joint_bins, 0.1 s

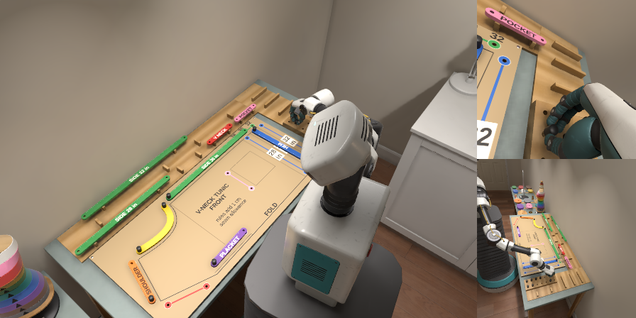R joints -5 64 60 67 -33 4, 342 -742 36, 3 -2 -100, 86 -50 4, 8, tips 15 35 124, 23 60 125, 7 58 124, -10 41 58, -21 40 53. Torso joints 405. Base. Camera -65 522 1248, 32 -58 -75, -87 -48 0

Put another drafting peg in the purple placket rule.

111 141 140 130 135 146 0 128 128 128 128 128 128 128 128 128 128 128 128 128 128 128 128 128 128 128
